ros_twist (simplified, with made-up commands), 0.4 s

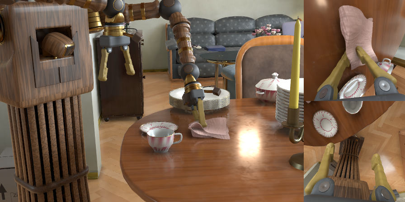R 430 27 234, 0 0 -100, 0 -100 0, 100. L 555 292 22, 51 -35 -79, 65 -44 62, 10. Camera 1317 -727 450, -68 69 -26, 72 69 -4

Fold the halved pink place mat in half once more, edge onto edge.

right_twist: {linear: {x: 0.000, y: 0.000, z: 0.000}, angular: {x: 0.00, y: 0.00, z: 0.00}}
right_gripper: {position: 0.100}
left_twist: {linear: {x: -0.059, y: 0.040, z: 0.043}, angular: {x: 0.00, y: 0.00, z: 0.00}}
left_gripper: {position: 0.036}
